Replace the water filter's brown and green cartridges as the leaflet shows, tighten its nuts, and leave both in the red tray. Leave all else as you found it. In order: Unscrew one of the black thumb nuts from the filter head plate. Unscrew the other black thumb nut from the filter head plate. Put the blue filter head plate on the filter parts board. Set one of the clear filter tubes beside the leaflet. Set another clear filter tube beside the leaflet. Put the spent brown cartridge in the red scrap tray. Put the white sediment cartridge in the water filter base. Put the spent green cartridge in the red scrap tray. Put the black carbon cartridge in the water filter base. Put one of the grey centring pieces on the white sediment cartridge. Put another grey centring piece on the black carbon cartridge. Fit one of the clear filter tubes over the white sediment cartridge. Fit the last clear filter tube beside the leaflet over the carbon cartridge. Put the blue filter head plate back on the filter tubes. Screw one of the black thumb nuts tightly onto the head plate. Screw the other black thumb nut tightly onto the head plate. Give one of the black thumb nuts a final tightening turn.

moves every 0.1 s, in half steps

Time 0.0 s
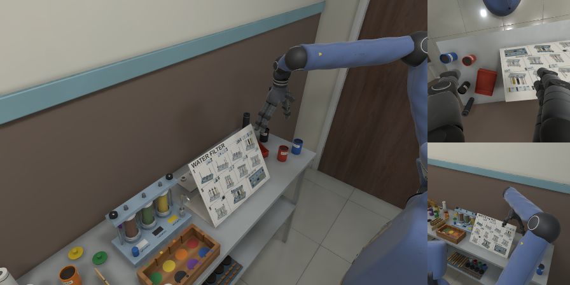C535 R572663523500600500420500439152t500408677i515590678m485590678e685573501

R500498496
R500496496
R500492496e496496502
R500484498e496488502
R500476498e497482504
R500472496e497476504
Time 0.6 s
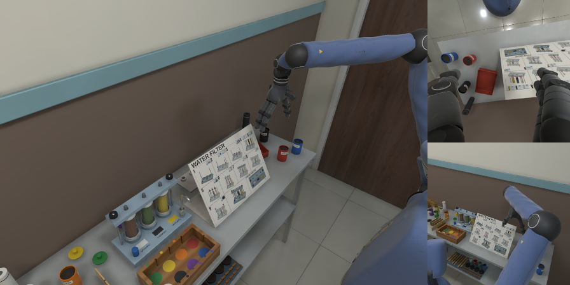C535 R572660523500600500420500439152t500408677i515590678m485590678e685571501

R500466496e497470504
R500458496e496464502
R500452496e496460500
R500448496e496458499
R500448498e496458499
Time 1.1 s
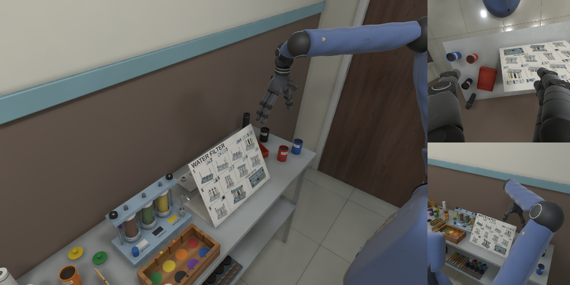C535 R572649523500600500420500439152t500408677i515590678m485590678e684560500

R500452498e496460500
R500456496e496462502
R500458496e496462502
R500458496e496462502
R500456496e496462502
